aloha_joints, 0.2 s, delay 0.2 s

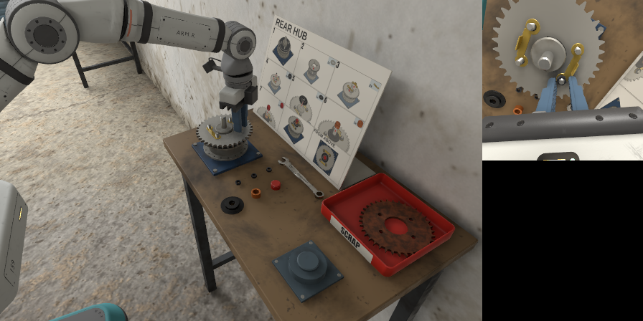R joints -9 51 61 0 68 -120, 743 108 96, 0 0 -100, 77 63 0, 18. Torso joints 483. Base. Camera 498 -594 605, 25 72 -65, 93 -36 -4
[-0.157, 0.894, 1.064, 0.000, 1.188, -2.099, 0.17, 0.483, 0.000, 0.000, 0.000]

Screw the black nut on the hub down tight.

[-0.155, 0.880, 1.091, 0.003, 1.173, -1.223, 0.08, 0.483, 0.000, 0.000, 0.000]
